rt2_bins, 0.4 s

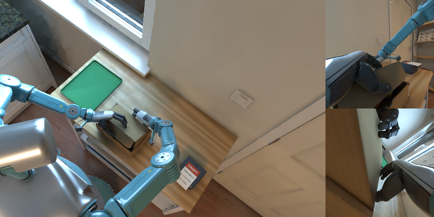R 526 -32 58, 15 26 -95, 4 96 27, 54, tips 15 12 124, 21 81 125, 4 81 125. L 392 -2 141, 2 -78 -62, -84 32 -44, 57, tips 17 -10 125, 21 -81 125, 4 -82 125. Base. Camera 88 -298 1318, 41 15 -90, 60 -79 13

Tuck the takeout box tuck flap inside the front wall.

0 128 128 128 128 128 128 111 128 128 128 128 129 129 128 128 128 135 128 117 131 136 129 143 127 127 128 128 128 128 127 129 129 128 128 128
